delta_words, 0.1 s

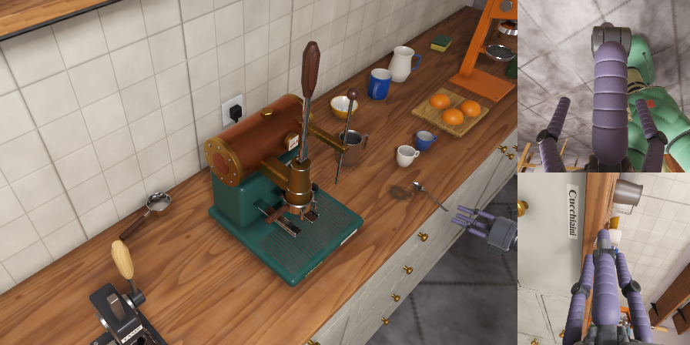R 581 978 805, -73 16 66, -53 -74 -41, 32. L 122 940 152, 0 100 0, 2 0 100, 102. Camera 995, 0 71 71, 100 0 0

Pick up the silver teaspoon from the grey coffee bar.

R down 8 away 2 tipnear 12 cw 8 tipleft 19 open 1 L right 0 tipaway 0
